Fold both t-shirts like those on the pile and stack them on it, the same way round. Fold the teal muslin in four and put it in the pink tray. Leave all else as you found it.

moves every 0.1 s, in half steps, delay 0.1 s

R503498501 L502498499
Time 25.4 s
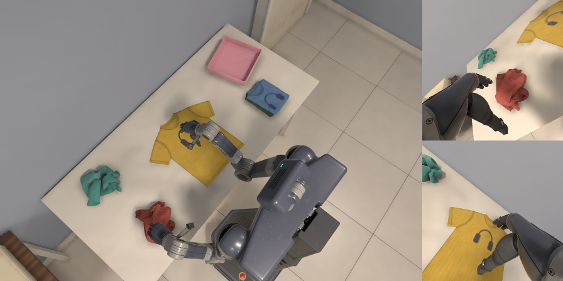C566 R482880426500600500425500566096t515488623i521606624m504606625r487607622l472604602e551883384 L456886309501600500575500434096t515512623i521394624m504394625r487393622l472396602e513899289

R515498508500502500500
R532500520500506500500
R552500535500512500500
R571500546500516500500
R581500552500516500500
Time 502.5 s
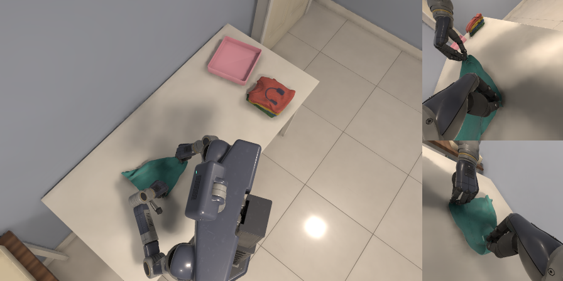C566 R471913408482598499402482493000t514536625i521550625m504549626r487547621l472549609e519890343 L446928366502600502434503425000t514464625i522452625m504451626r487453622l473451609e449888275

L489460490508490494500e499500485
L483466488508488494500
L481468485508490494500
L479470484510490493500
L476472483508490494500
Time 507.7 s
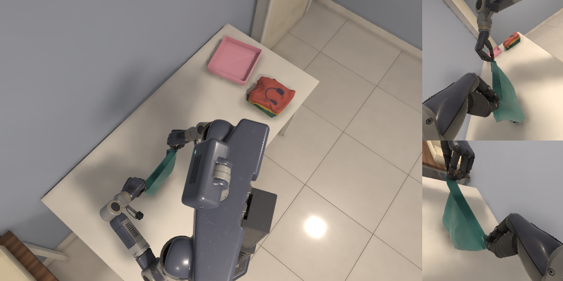C566 R463867406483599501402483505000t514536625i521550625m504549626r487547621l472549609e521846340 L430867355510597523458526413000t514464625i522452625m504451626r487453622l473451609e455848266

R461480488500520500500 L477482476507484497500
R461480488501520502500 L479482475507484497500
R462480485501522502500 L479480475505484497500
R464480484501522502500e508494494 L479480475507484497500
R464480484502522499500e504498498 L478480473508484498500
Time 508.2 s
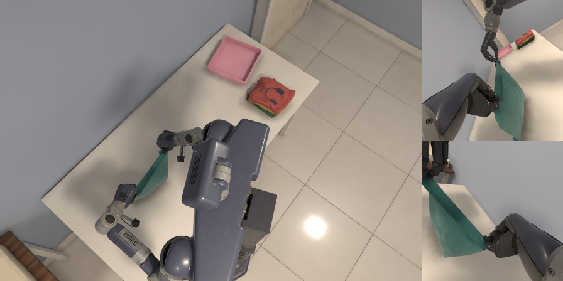C566 R452862403483599504405483525000t513536625i521549625m504549626r487547621l472549609e525844338 L423862349509595531472533410000t514464625i522452625m504451626r487453622l473451609e461850264

R464478484500524500500 L480480472508484498500
R464480486500526500500t503517494 L482480476508484498500
R467482487499528498500 L484482477508486498500
R470482488498530496500 L487482477508488498500
R472480489496530497500 L487482477508490498500
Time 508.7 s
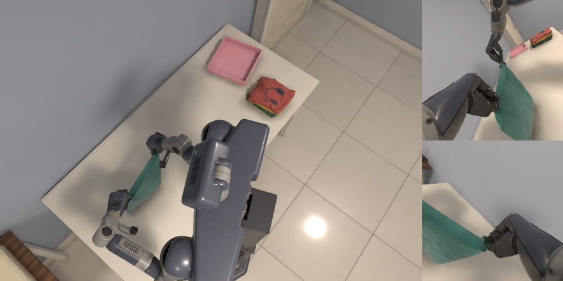C566 R441857399486599507413485547000t513536625i521549625m504549626r487547621l472549609e525845340 L417857342506591540486541410000t514464625i522452625m504451626r487453622l473451609e466851263

R472482489496528497500e473522544 L485484478509490500500
R472484489498528496500e464524551 L488484479509490500500
R476484487498528496500e458516532 L490484480506490499500
R480486487496528497500e450496484 L490484480506490499500
R478484486497528499500e443480446 L490484480509490500500
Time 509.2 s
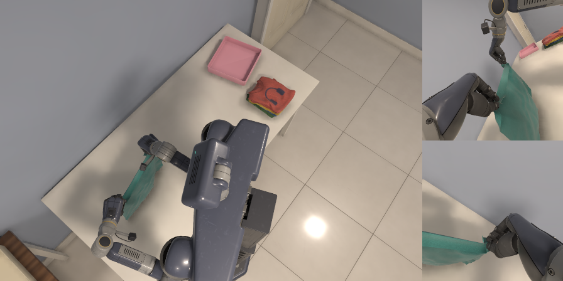C566 R434852396492599508429489570000t513536625i521549625m504549626r487547621l472549609e517850351 L413852337503588547495548412000t514464625i522452625m504451626r487453622l473451609e470852263

R475482485499528498500e438470437 L492484479509490500500
R481484489499522498500e450472451 L494486483506490499500
R488488493499516498500e467478469 L497490488504494500500
R496494497 L500494496
R501498502500502500500 L503496501500498500500
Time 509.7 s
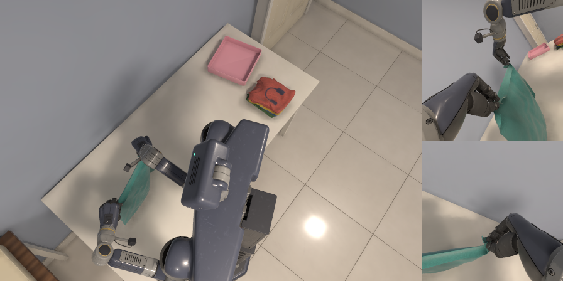C566 R428849393496600507445491583000t513536625i520549625m504549626r487547621l472549609e503844338 L411849332499585553502553415000t514464625i522452625m504451626r487453622l473451609e474853264

hold
hold
R504498498
L502500499
hold
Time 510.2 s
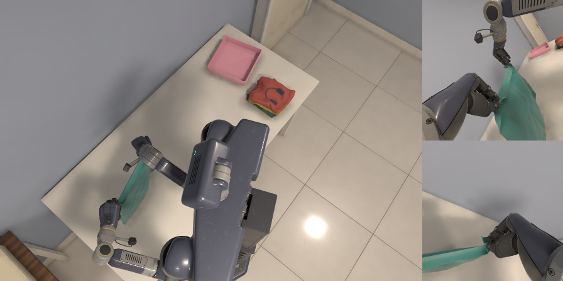C566 R429849393496600507445491583000t513536625i520549625m504549626r487547621l472549609e503844337 L411849333499585553503553415000t514464625i522452625m504451626r487453622l473451609e474853265

hold
hold
hold
hold
hold
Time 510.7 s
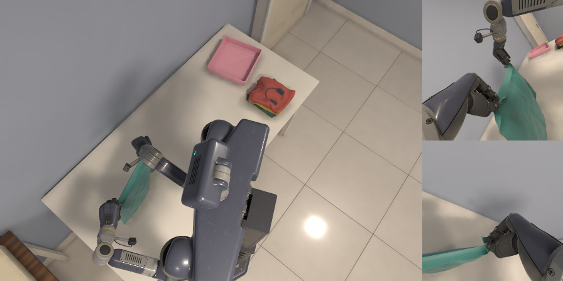C566 R429849393496600507445491583000t513536625i520549625m504549626r487547621l472549609e503844337 L411849333499585553503553415000t514464625i522452625m504451626r487453622l473451609e474853265

hold
hold
hold
hold
hold
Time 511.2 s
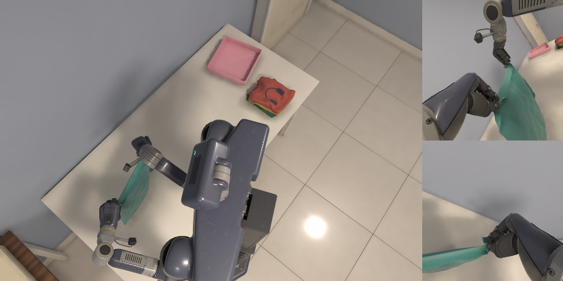C566 R429849393496600507445491583000t513536625i520549625m504549626r487547621l472549609e503844337 L411849333499585553503553415000t514464625i522452625m504451626r487453622l473451609e474853265

hold
hold
hold
hold
hold
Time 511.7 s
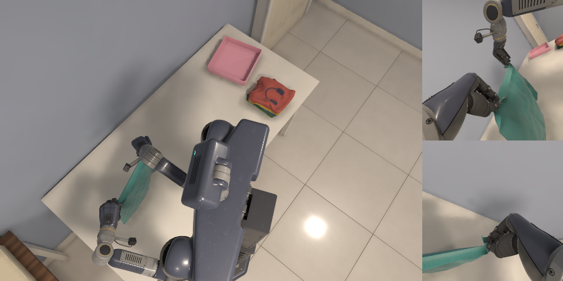C566 R429849393496600507445491583000t513536625i520549625m504549626r487547621l472549609e503844337 L411849333499585553503553415000t514464625i522452625m504451626r487453622l473451609e474853265

hold
hold
hold
hold
hold
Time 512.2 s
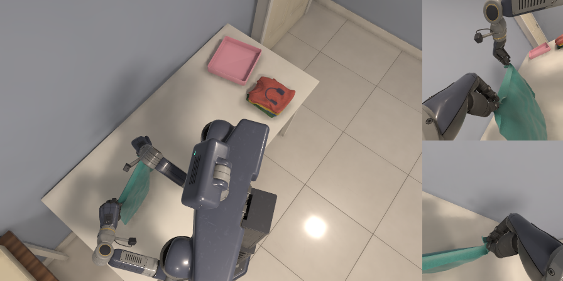C566 R429849393496600507445491583000t513536625i520549625m504549626r487547621l472549609e503844337 L411849333499585553503553415000t514464625i522452625m504451626r487453622l473451609e474853265

hold
hold
hold
hold
hold
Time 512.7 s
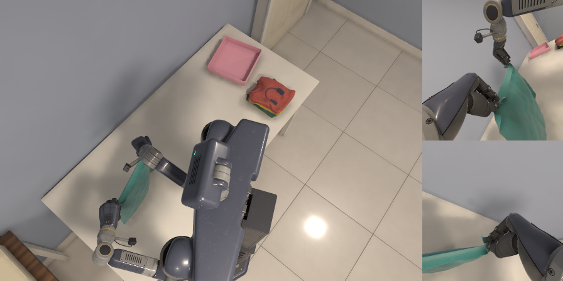C566 R429849393496600507445491583000t513536625i520549625m504549626r487547621l472549609e503844337 L411849333499585553503553415000t514464625i522452625m504451626r487453622l473451609e474853265

hold
hold
hold
hold
hold
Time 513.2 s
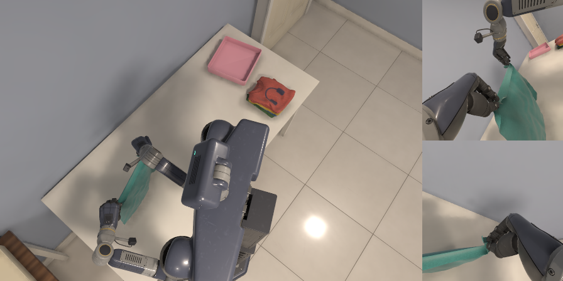C566 R429849393496600507445491583000t513536625i520549625m504549626r487547621l472549609e503844337 L411849333499585553503553415000t514464625i522452625m504451626r487453622l473451609e474853265

hold
hold
hold
hold
hold
